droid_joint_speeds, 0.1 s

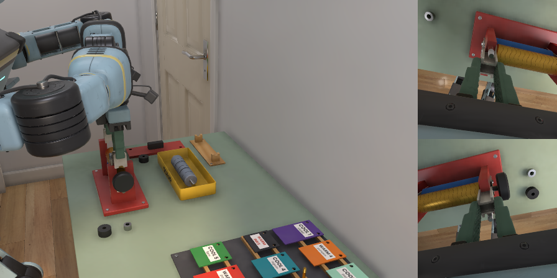R joints 126 20 -90 106 -82 90 -110, 440 -32 950, -1 0 -100, 27 -96 0, 20. L joints 128 36 -92 123 98 -89 102, 399 117 949, 0 0 -100, 26 -96 0, 20. Torso joints 383. Base. Camera 564 -938 1381, 9 91 -41, 100 -10 0

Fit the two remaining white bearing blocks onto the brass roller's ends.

[-0.09, 0.00, -0.07, 0.03, -0.11, -0.07, 0.02, 0.87, -0.11, 0.00, -0.07, 0.03, -0.15, 0.07, 0.02, 0.87, 0.000, 0.000, 0.000, 0.00]
